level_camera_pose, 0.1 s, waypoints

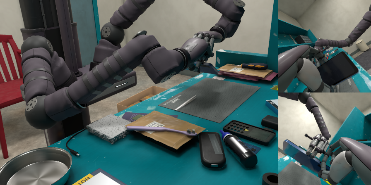R 193 247 852, 53 63 58, 41 -78 47, 0, tips 18 36 122, 18 48 123, 7 38 67, -9 36 59, -23 35 53. L 176 262 908, -42 77 -48, 51 64 57, 71, tips 14 3 140, 23 -83 141, 7 -83 141, -9 -37 58, -24 -36 52. Camera 1136, -2 37 93, 100 7 0
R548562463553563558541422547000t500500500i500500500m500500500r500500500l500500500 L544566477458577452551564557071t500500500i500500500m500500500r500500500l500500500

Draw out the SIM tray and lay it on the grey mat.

R547561462552563558541422547000t500508496i501492495m500500499 L544566477458577452551564557057t503479500i499510499m499510498
